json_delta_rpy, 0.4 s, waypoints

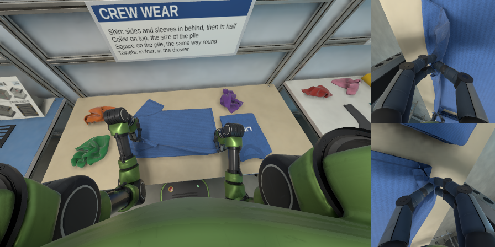R 328 -242 866, -34 0 -94, -88 -35 32, 0, tips 0 -7 146, 12 9 147, -12 8 147. L 411 247 946, -35 -1 -94, 91 -26 -33, 0, tips 0 8 144, 12 -1 147, -12 0 145. Base. Head -6 60. Camera 98 -6 1639, 49 -5 -87, -10 -100 0

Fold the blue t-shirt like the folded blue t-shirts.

{"right": {"position": {"x": 1.8, "y": -0.1, "z": -1.7}, "rotation": {"roll": 0.1, "pitch": 3.2, "yaw": 0.0}, "thumb": {"thumb_x": 0.0, "thumb_y": 36.1, "thumb_z": -25.5}, "index": {"index_x": 0.0, "index_y": -27.0, "index_z": -14.8}, "middle": {"middle_x": 0.0, "middle_y": -29.0, "middle_z": -16.9}}, "left": {"position": {"x": 7.5, "y": -0.6, "z": -8.8}, "rotation": {"roll": 0.1, "pitch": 4.0, "yaw": 0.0}, "thumb": {"thumb_x": 0.0, "thumb_y": -30.7, "thumb_z": -20.4}, "index": {"index_x": 0.0, "index_y": 26.9, "index_z": -17.2}, "middle": {"middle_x": 0.0, "middle_y": 21.4, "middle_z": -13.5}}, "head": {"pan": -0.1, "tilt": 0.0}}
